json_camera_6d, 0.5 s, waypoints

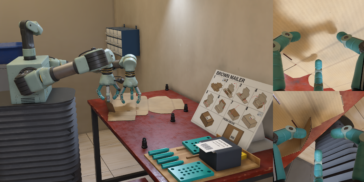R -155 50 1768, 3 96 26, -83 17 -53, 53, tips 0 -35 136, 30 17 135, -30 17 136. L -33 56 1959, 3 96 26, 9 -26 96, 82, tips 0 49 147, 42 -24 147, -42 -24 147. Base. Camera 604, -3 -96 -26
{"right": {"position": [-0.155, 0.050, 1.768], "rotation": [0.557, 0.200, -0.806, -0.830, 0.172, -0.530], "gripper": 0.053, "thumb": [0.000, -0.035, 0.136], "index": [0.030, 0.017, 0.135], "middle": [-0.030, 0.017, 0.136]}, "left": {"position": [-0.033, 0.056, 1.959], "rotation": [-0.996, 0.006, 0.094, 0.089, -0.263, 0.961], "gripper": 0.082, "thumb": [0.000, 0.049, 0.147], "index": [0.042, -0.024, 0.147], "middle": [-0.042, -0.024, 0.147]}, "base": [0.000, 0.000, 0.000]}

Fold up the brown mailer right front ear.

{"right": {"position": [-0.153, 0.050, 1.769], "rotation": [0.556, 0.200, -0.807, -0.831, 0.170, -0.530], "gripper": 0.053, "thumb": [0.000, -0.035, 0.136], "index": [0.030, 0.017, 0.135], "middle": [-0.030, 0.017, 0.135]}, "left": {"position": [-0.032, 0.057, 1.959], "rotation": [-0.995, 0.005, 0.100, 0.096, -0.262, 0.960], "gripper": 0.082, "thumb": [0.000, 0.049, 0.147], "index": [0.042, -0.024, 0.147], "middle": [-0.042, -0.024, 0.147]}, "base": [-0.003, 0.093, -0.134]}
